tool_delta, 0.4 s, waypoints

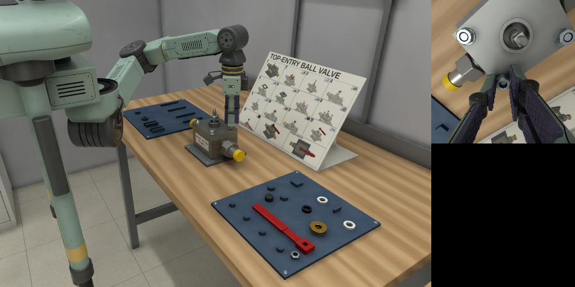R 49 417 974, 0 100 0, 11 0 99, 16. Base. Camera 534, 0 46 89, 100 0 0

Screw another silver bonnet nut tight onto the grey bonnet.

R500500501500500500515 B500500500
